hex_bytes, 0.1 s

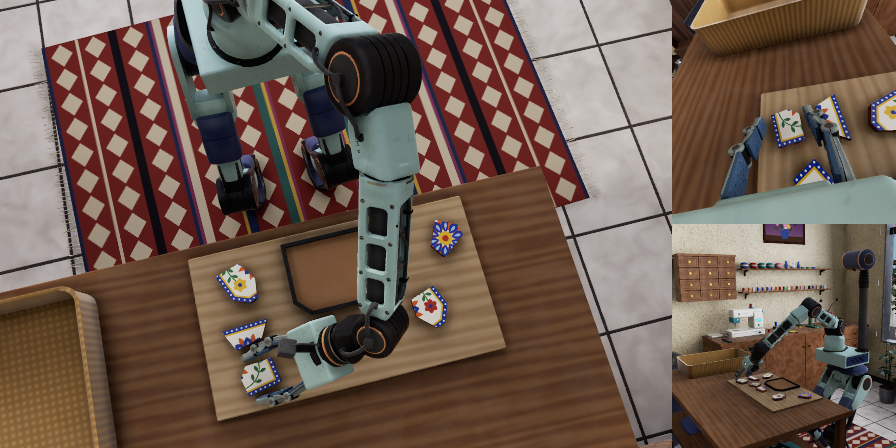R -124 1003 -27, -68 68 -26, -36 0 93, 65. Camera 1062, 1 97 24, 100 -1 0

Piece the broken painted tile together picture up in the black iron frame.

7E680381F800800800880
